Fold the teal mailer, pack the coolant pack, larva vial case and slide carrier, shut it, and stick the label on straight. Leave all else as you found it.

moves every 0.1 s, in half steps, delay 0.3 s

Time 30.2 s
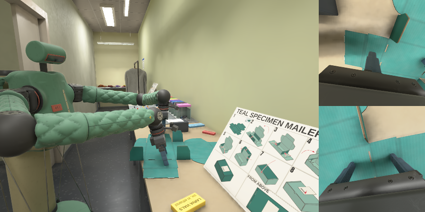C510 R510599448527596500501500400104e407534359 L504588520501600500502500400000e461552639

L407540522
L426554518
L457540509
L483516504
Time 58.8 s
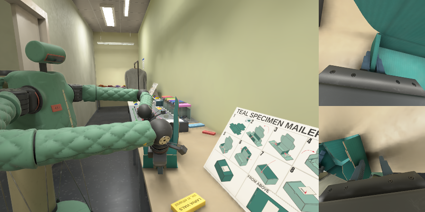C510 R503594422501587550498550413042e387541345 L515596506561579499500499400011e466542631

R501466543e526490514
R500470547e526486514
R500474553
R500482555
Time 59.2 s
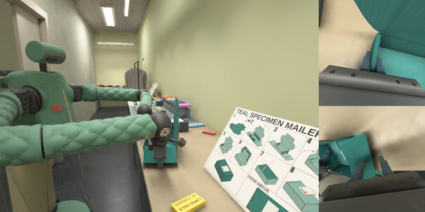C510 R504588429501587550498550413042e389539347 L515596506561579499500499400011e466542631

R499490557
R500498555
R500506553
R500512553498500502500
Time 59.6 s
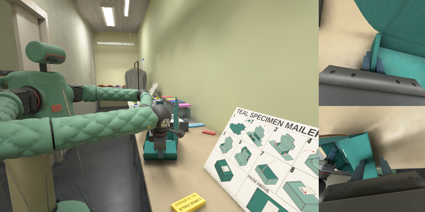C510 R504584439501587550498550413042e394537349 L515596506561579499500499400011e466542631

R499514541487500501500
R501514525478500499500e536482524
R499512514471500493500e530476521
R499514506470502487500e521478515
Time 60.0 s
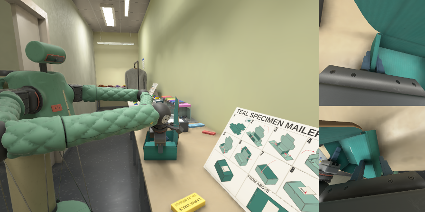C510 R504585449501587549498549413043e399537353 L515596506561579499500499400011e466542631

R499516504469502483500e518480512
R502516502469502481500e518480512
R505514503469502481500
R508512502469504481500
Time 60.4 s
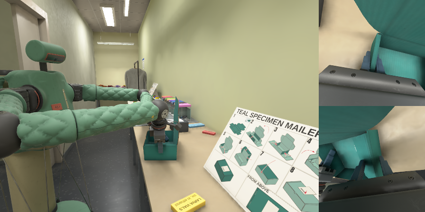C510 R504588452507595531499531405043e402532355 L515596506561579499500499400011e466542631

R510512500469506481500
R512510501472508479500
R521508499481506473500
R529510490491502467500
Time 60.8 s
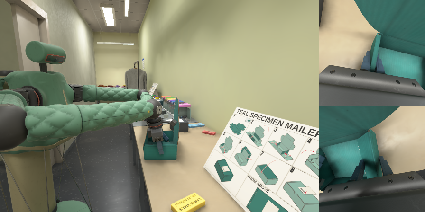C510 R505591452521597510500511401043e405528358 L515596506561579499500499400011e466542631

R534508485496500462500e485518486
R536506484499500461500e485520486
R536504486499500459500e484524488 Le503518488
R532504487500500463500e486530491 Le503520488
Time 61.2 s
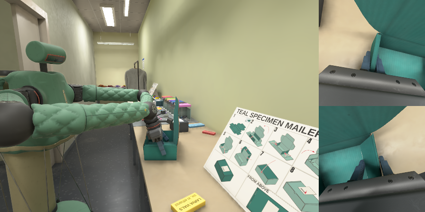C510 R510593451540592499498500400043e405529357 L515596506561579499500499400011e466542631

R523508489499502475500e495526497
R514514491498502489500e503516503
R508514494
hold
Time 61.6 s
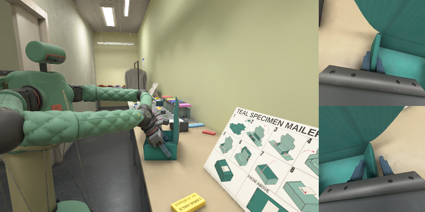C510 R516593450562578500499501400043e401533354 L515596506561579500501499400011e466543630

hold
hold
hold
R506512493498500498465
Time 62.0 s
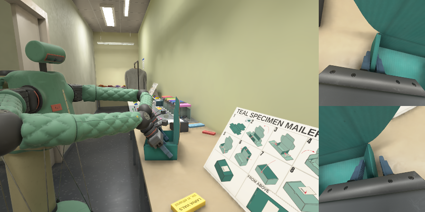C510 R516594449564577499498500400043e401533355 L515596506561579500501499400011e466543630

hold
hold
hold
hold
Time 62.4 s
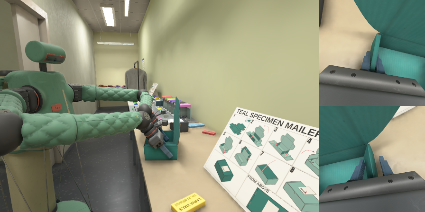C510 R516594449564577499498500400038e402533355 L515596506561579500501499400011e466543630

hold
hold
hold
hold
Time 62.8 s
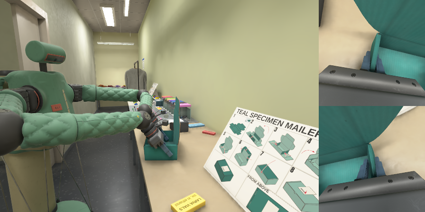C510 R516594450563578499499500400018e402532355 L515596506561579500501499400011e466543630

R506516493
R505522495
R505528495
R505536495
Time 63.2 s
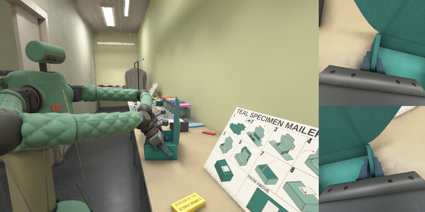C510 R516594449563578499499500400014e401533354 L515596506561579500501499400011e466543630

hold
R505536497498502498490
hold
hold
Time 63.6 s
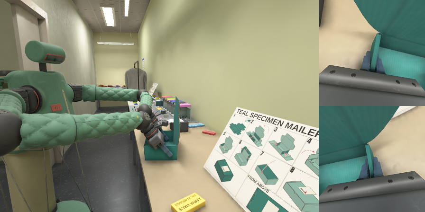C510 R516594449563577499499500400011e401533354 L515596506561579500501499400011e466543630

R506536499500502498504
hold
hold
R506536499498502498504
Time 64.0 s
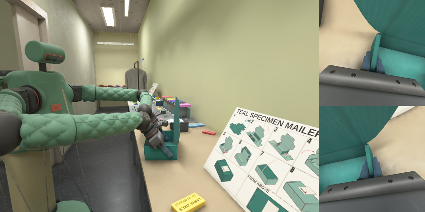C510 R516594448563577499498500400009e401533354 L515596506561579500501499400011e466543630

hold
hold
hold
hold
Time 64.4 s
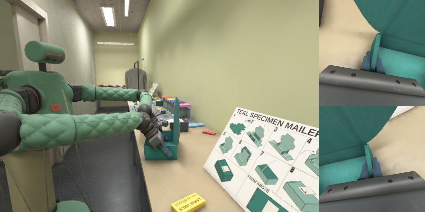C510 R516594448563577499498500400009e401533354 L515596506561579500501499400011e466543630

hold
hold
R506534501500502498527 L506524499502498490525
hold
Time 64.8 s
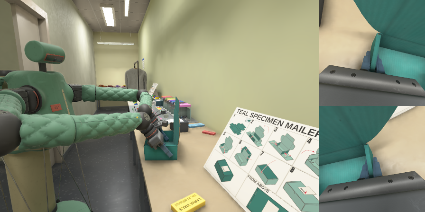C510 R517594448564577499498500400009e401533354 L515596506561579500501499400011e466543630

hold
R506528499
hold
hold
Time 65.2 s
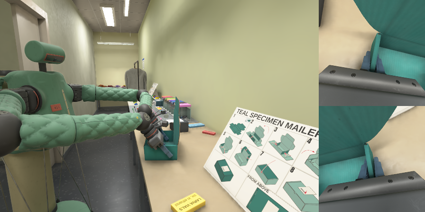C510 R516595449563578499498500400035e401534355 L515596506561579500501499400024e466543630

R509526498494500492500 L506524501506500491500e504502491
R507530495479500493500 L505528507520502492500
R508534494471500493500 L506532510528502492500
R509538496479500493500e523510517 L505536507523502491500
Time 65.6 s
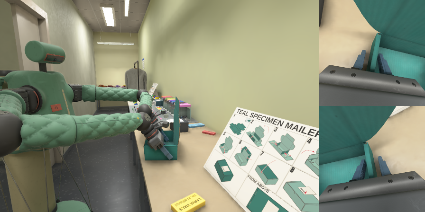C510 R516596449562579499499500400036e402533355 L515596506561579500501499400036e467542630

R508540500490502492500e517516514 L505538503
L506538501
R508534502 L506534501
R508520502 L506518501
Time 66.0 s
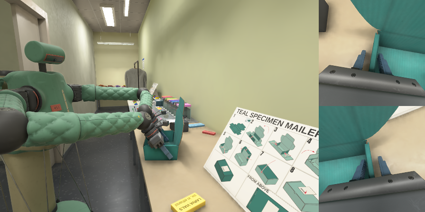C510 R516596447561579491501488401036e405531357 L515596507561579508498512401036e468539627

R510506500 L508504502e503498486
R510492500 L508490502e504488493
R508486500 L505484503
R502490500 L501490504
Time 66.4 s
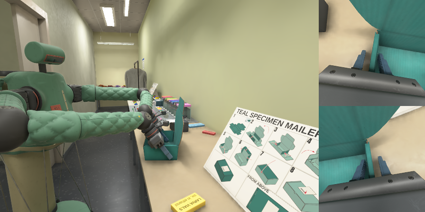C510 R516596448561579491501488401036e405530357 L515596507560579508497512401036e468539627

hold
L493494503
hold
hold
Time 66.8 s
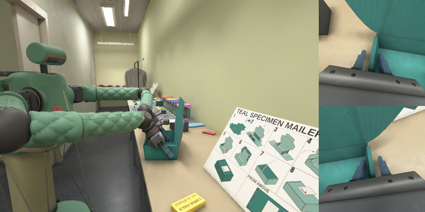C510 R518594447563577489500486401036e404531357 L516594507563577510499514401036e468537626

hold
R498500500 L498502502
hold
hold
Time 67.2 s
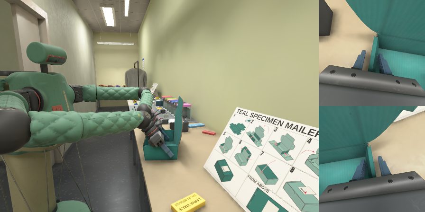C510 R517593448564576489499486401036e404530356 L516593507564576510499514401036e468536626

hold
R497498505515500499473 L496500501485500501473
R498498510529500500500 L497502497471500500500
R499498506523500499500 L498502500475500501500
